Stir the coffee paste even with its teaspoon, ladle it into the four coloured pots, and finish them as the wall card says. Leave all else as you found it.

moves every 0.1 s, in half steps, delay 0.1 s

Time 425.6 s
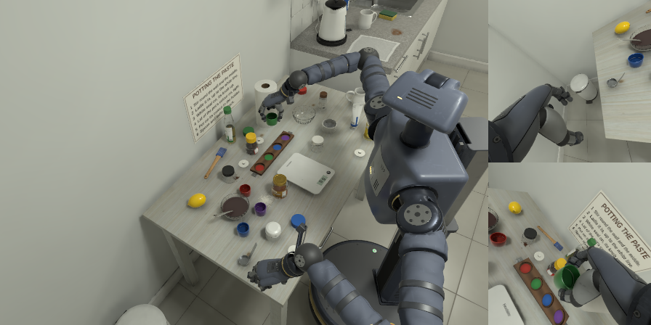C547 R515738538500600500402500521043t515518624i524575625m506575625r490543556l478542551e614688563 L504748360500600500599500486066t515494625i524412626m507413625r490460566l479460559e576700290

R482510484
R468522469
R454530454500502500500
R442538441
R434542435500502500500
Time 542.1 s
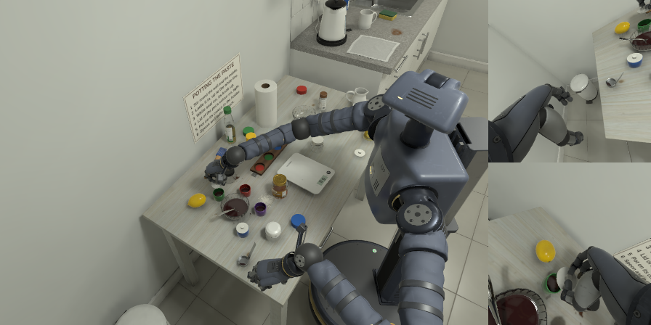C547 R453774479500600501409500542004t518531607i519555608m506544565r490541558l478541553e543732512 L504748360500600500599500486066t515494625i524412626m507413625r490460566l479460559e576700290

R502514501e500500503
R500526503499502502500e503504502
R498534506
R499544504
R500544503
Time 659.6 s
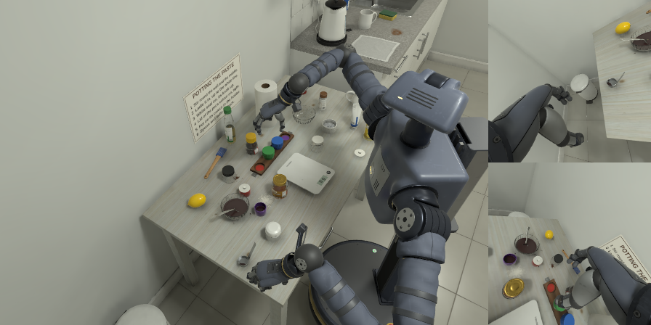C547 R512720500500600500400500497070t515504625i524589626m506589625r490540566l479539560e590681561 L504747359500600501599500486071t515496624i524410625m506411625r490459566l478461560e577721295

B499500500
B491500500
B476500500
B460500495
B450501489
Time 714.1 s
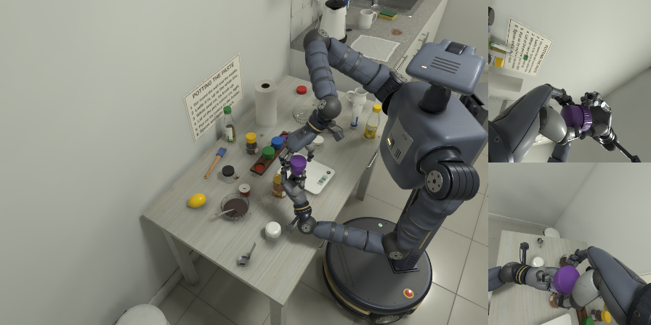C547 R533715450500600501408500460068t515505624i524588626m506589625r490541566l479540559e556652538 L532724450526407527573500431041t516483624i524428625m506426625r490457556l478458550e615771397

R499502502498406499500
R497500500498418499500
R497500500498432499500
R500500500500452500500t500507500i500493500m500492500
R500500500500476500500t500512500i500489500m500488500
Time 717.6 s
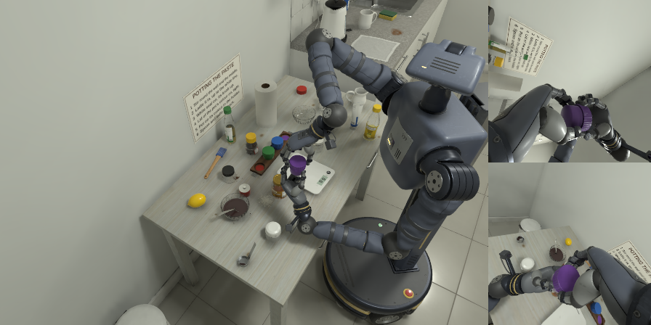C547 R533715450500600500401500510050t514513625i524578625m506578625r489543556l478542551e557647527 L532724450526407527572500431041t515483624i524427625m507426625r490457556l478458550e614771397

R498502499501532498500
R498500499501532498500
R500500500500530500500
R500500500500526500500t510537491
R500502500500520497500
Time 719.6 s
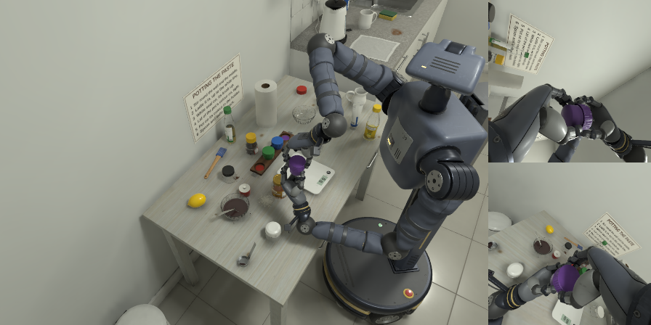C547 R532716450500600500413500549050t514513624i524577625m506579625r489543556l478542551e556645515 L532724450527407526570500429041t518482624i524427625m506426625r490457556l478458550e614771397

R500500500500520500500 Lt491467490
R500500500500522500500
R500500500500522500500
Lt490467489
Rt515537490
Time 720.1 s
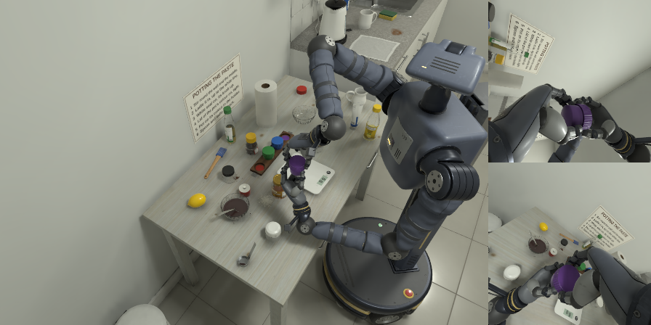C547 R532715450500600499420500560049t513514624i524577625m506579625r489543556l478542551e556645513 L532724450527407526570500429041t519482624i524427625m506426625r490457556l478458550e613771397

hold
Lt489467490i499517496
R500500500500506500500
R500500500500514500500
R498500499500520500500
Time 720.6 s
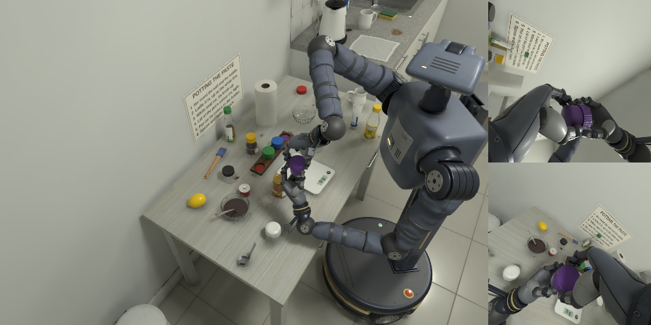C547 R532715450500600499421501561049t513513624i524577625m506579625r489543556l478542551e556645512 L532724450527407526570500429041t518482624i524427625m506426625r490457556l478458550e613771397

R498500499500522500500t516536490i497483497m499482495 Lt488467489
R500500500500522500500
R500500500500518500500
hold
hold
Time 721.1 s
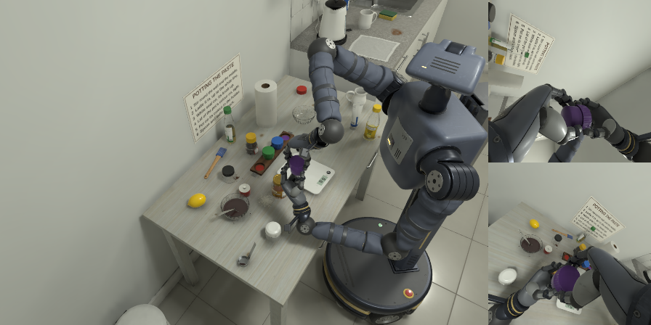C547 R532716450500600500430500571049t514513624i524577626m506579625r489543556l478542551e556646509 L532724450526407526570500429040t518482624i524429625m506425625r490457556l478458550e613771397

R500500500500512500500
R500500500500520500500t515535491i497485497m499483495
R498500499500522500500
R498500499500522500500 Lt488467490i499514497m500519493
R497498498499516502500
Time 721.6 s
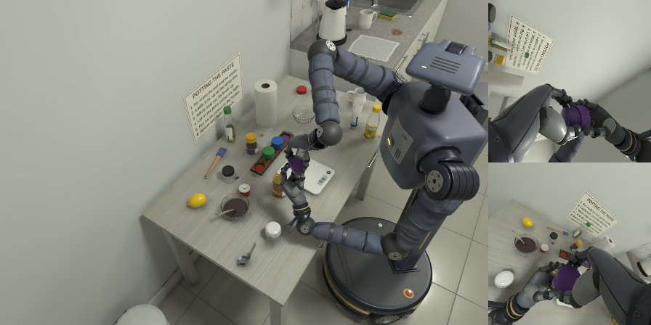C547 R533716450500600500438500578049t517513624i523576625m505578624r489543556l478542551e556646507 L531725449526407526571500429037t516481624i524431625m506426625r490457556l478458550e613771397

Rt512536490
hold
R500500497 Lt488470490i499511497m500520492
Rt511536490i499484497 L500500500500500500500
hold
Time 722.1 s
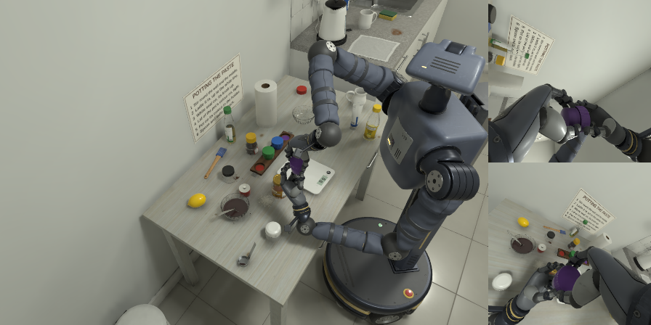C547 R533716451500600501441499581049t517513624i523576625m505578625r489543556l478542551e556647506 L531725449526407526571499429036t517480624i525432625m506425626r490457556l478458550e614771397

hold
Rt510536490 Lt489471490i499508498
Lt494475493i499507498m500517494
Lt495489498i499503499m501508498
Rt509536491 Lt500501500i500499500m500499500
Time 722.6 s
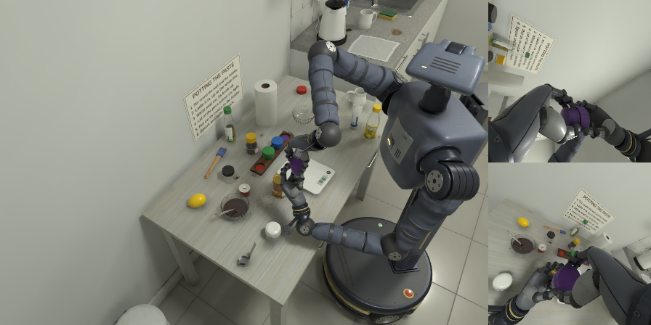C547 R533716451499600501441499581049t517513624i523576626m505578625r489543556l478542551e556647506 L531725449526407526570499429036t516480624i525432625m505425626r490457556l478458550e613771396

Lt499502500i500498500m500498500
Rt505535491m501484496 Lt497503500i500497500m500497500
Lt497503500i500497500m500496500
Rt498534491 Lt497508500i500487501m500491500r500502503l500502503
Lt498514499i500479500m500487499r500503504l500501503
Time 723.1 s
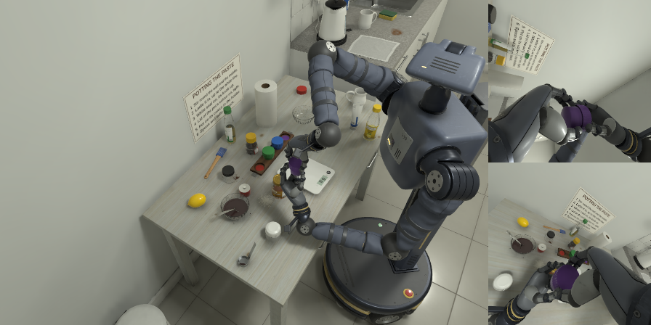C547 R532716450500600500442500581048t523514624i523578626m505577625r489543556l478542551e556647506 L531725449526407527571499429047t516485624i525427625m505420626r490457556l478458551e613771397

Rt496534491 Li499483500m501492500r500502506l501502505
Lt500505500i499494500m501497500r500500504l500501503
Li499501500r500500503
Rt497534491 L502502501t500498501r500500502l500500502
L502506501499498502500r500500502
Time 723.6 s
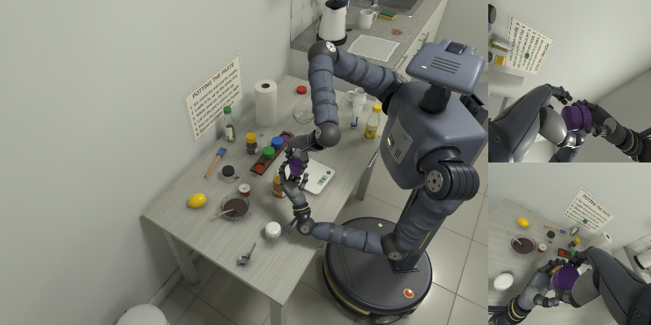C547 R532716450499600500442500581049t520514625i523578626m505578625r489543556l478542551e556647506 L531725449526407527571499429072t515497624i524410625m506410626r490460563l478460556e614771397

L498516499t500499500r500500502
L495526494502498501500r500500502l500500502
Rt499533492m501483495 L493534490
L489540487
L488540489
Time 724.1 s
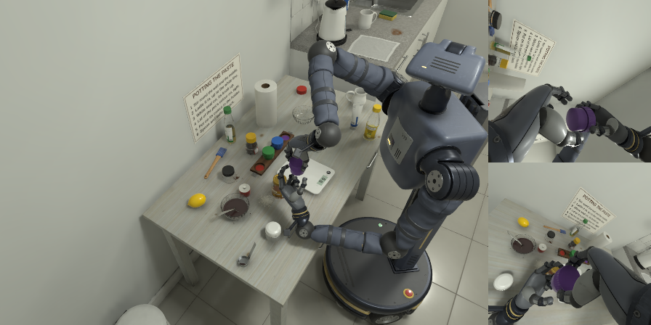C547 R532716450499600500442500581049t516514625i523577626m506579625r489543556l478542551e556647506 L530731448526407527572500430070t515496624i524411625m506411626r490460566l478460559e613771398

Ri499484497 L490534490l501501501
L493526493
L496516495
L498508499
hold
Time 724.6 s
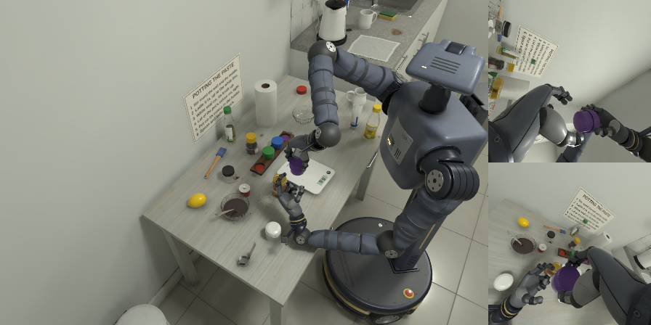C547 R532716450499600500442500581049t514514624i524577626m506579625r489543556l478542551e556647506 L528738446526407526572500430070t515496624i524411625m506411626r490460566l479461560e610770398

hold
L500498493494498505500
L502500484487496511500
L502502470478492521500
R500500500 L502502457466488530500
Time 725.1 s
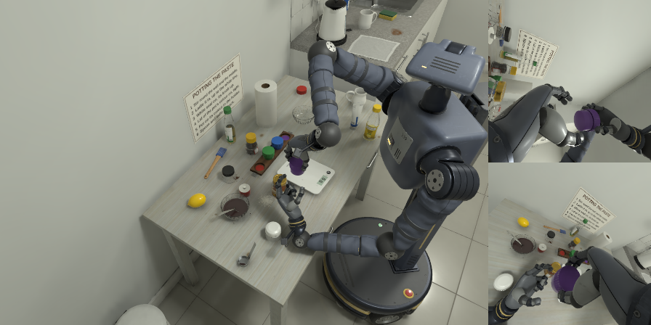C547 R532716450499600500442500581049t514514624i524577626m506579625r489543556l478542551e556647506 L528739444530411533573500432070t515496624i524411625m506411626r490460566l479461560e609769396

R500502510 L503502445456484537500
R499508522 L504500439451482541500e490476411
R500516544 L507500439446480540500
R501524567 L507498439445480539500
R502530586 L509498440443482538500
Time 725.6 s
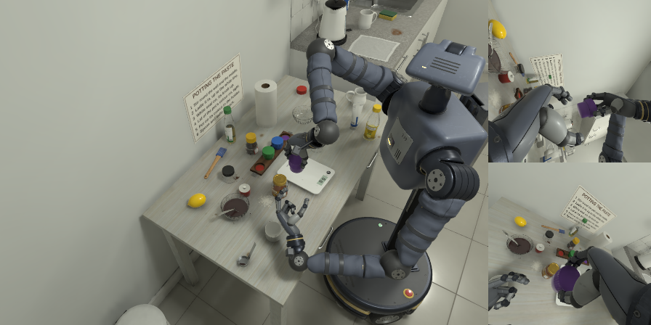C547 R532718457499600500442500581049t514514624i524577626m506579625r489543556l478542551e555647510 L530740430548448571583500444070t515496624i524411625m506411626r490460566l479461560e606764377

R501534594 L511498441441482534500
R500536599500500503500e505508585 L512498442439480533500
R500536599e512508583 L512498442441480531500
R501536597 L512498442440482528500
R501536597 L513498445437482526500
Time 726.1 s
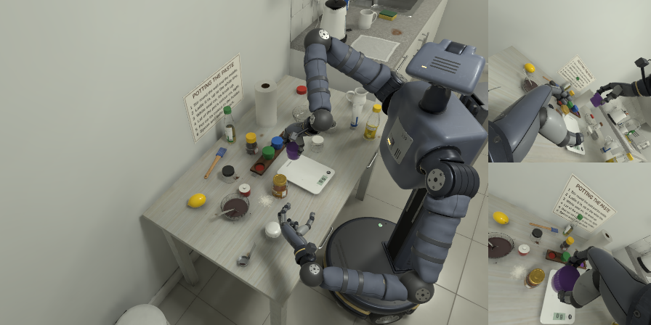C547 R532728482498600500442499581049t514514624i524577626m506579625r489543556l478542551e556649532 L532743416540508591591501460070t515496624i524411625m506411626r490460566l479461560e612754354

R500536599502502501500 L513496448436482523500
R500536599 L512498449438482522500
R501536597t503533492i498485497e535524585 L512500449436480520500
R501536597 L513500451434480516500
R501536597500500503500e547552596 L515500452433482514500
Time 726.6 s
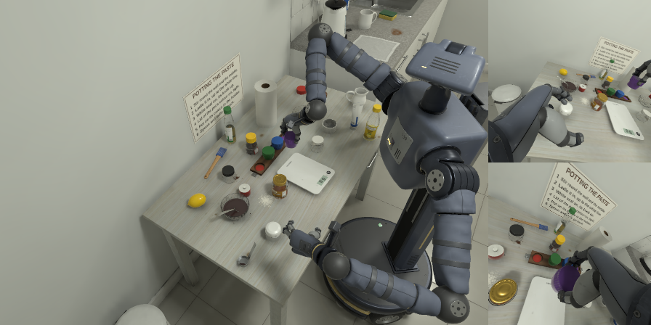C547 R532737508498600500442499582049t515514624i524577626m506579625r489543556l478542551e563656556 L535745401518565574597501476070t515496624i524411625m506411626r490460566l479461560e622736334

R500536599e556564597 L514502453433482511500
R500538599e565576594 L510504455434482509500
R500536599e578582591 L510504455433482508500
R500536599e586580579 L509506457439484506500
R500536599500502503500e591572566 L507504463448484504500
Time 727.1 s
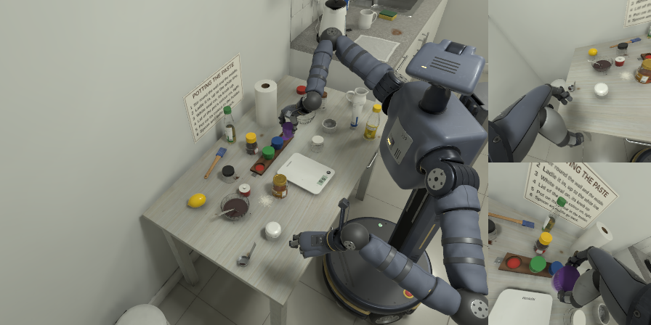C547 R533747534497600500442498582049t515514624i524577626m506579625r489543556l478542551e579673581 L537746387502597525600500492070t515496624i524411625m506411626r490460566l479461560e624719325

R500536596e593564555 L504504474462488502500
R500536596 L502502484476494500500
R501538592502500501500 L500502493488498499500
R500538582
R502538563500500503500
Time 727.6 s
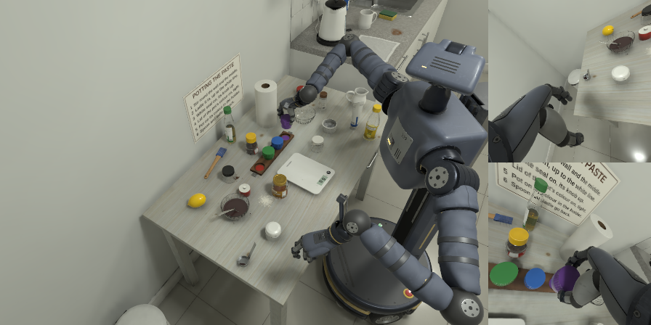C547 R533757559496600500443498582049t515514624i524577626m506579625r489543556l478542551e603689594 L538747381499600500600501499070t515496624i524411625m506411626r490460566l479461560e620720326

R501534543
R501526523
R500518507
hold
R500502497
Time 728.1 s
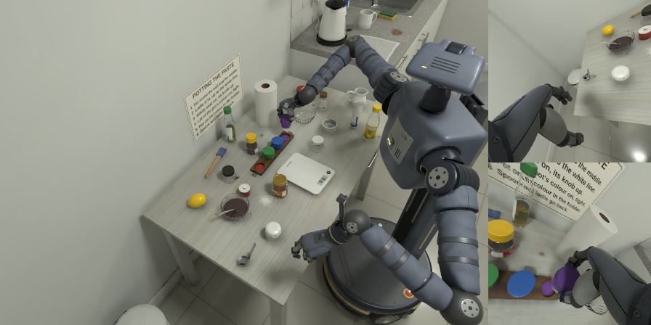C547 R533765568495600500443497582049t515514624i524577626m506579625r489543556l478542551e610692596 L538747381500600500600500499070t515496624i524411625m506411626r490460566l479461560e619720326

hold
hold
R500506500
R500512500
R498524499
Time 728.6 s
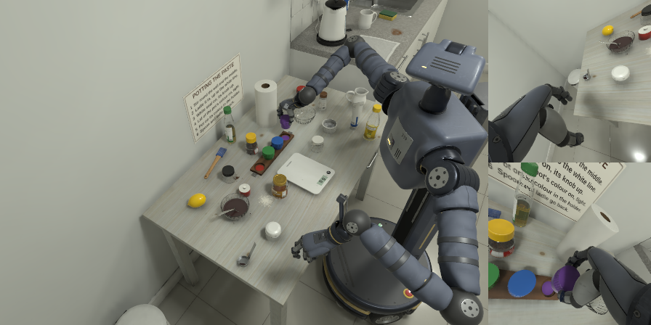C547 R533766567495600500443497582049t515514624i524577626m506579625r489543556l478542551e609692595 L538747381500600500600500499070t515496624i524411625m506411626r490460566l479461560e619720326

R498536499
R498546499503500500500e477510494 Le500500500
R500550497e475512494
R501550498
R498542499
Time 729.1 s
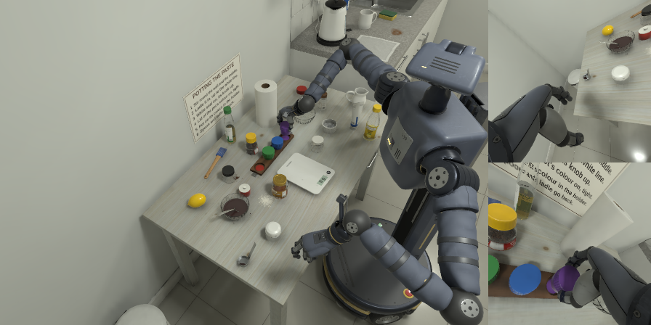C547 R532777567495600501443496582049t515514624i524577626m506579625r489543556l478542551e604693594 L538747381500600500600500499070t515496624i524411625m506411626r490460566l479461560e619720326

R500534500
R500526500
R500518500
R501514498
R501508498
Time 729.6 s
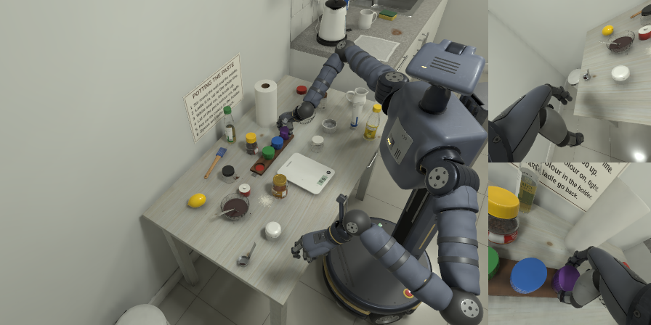C547 R532784567495600501443496582049t515514624i524577626m506579625r489543556l478542551e599695593 L538747381500600500600500499070t515496624i524411625m506411626r490460566l479461560e619720326

R500504500
hold
hold
Rt503534492m499482495
Rt501518498i499492499m500491498
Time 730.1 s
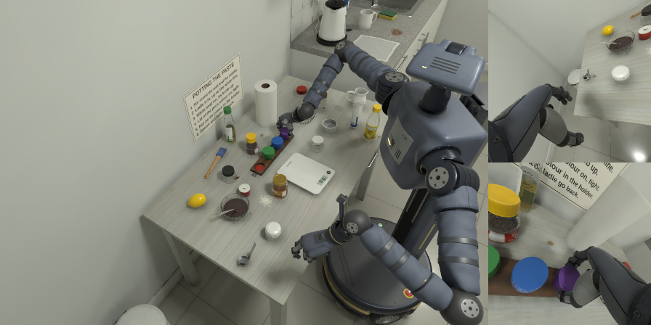C547 R532785567495600501443496582049t515514624i524577626m506579625r489543556l478542551e599695593 L538747381500600500600500499070t515496624i524411625m506411626r490460566l479461560e619720326

Rt499500500i500499500m501500500
R500502500t500499500i500502500m501502500
Rt500498500i500503500m500503500
Rt500497500i500504500m500503500
Rt500493500i500507500m500507500r500499502l500499501
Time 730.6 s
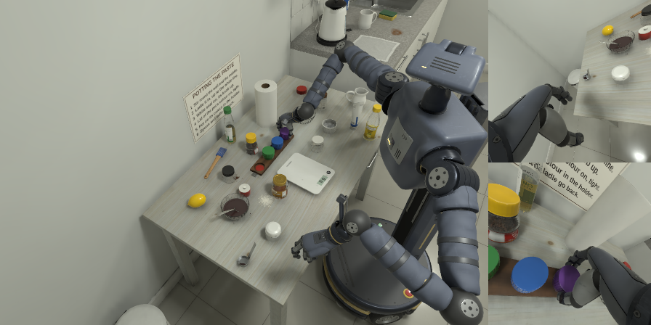C547 R532785567495600501443496582055t515511625i524580626m506582625r489543556l478542551e599695593 L538747381500600500600500499070t515496624i524411625m506411626r490460566l479461560e619720326

Rt500492500i500510500m500509500r500498506l501497503
Rt500495500i500507500m500505500r500499504l500499504
Rl501499503
Rt500501500r500499505l501500505
R500496500
